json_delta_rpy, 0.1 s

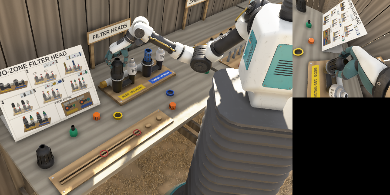R 561 -316 176, 0 0 -100, 97 25 0, 47, tips 15 18 124, 25 79 126, 6 80 125, -10 40 61, -21 40 55. Base. Camera 348 858 987, 4 -76 -65, -99 -11 6

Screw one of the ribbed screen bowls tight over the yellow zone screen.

{"arm": {"position": {"x": 0.3, "y": -0.1, "z": 0.3}, "rotation": {"roll": 0.0, "pitch": 0.0, "yaw": -11.5}, "grip": 0.34}}
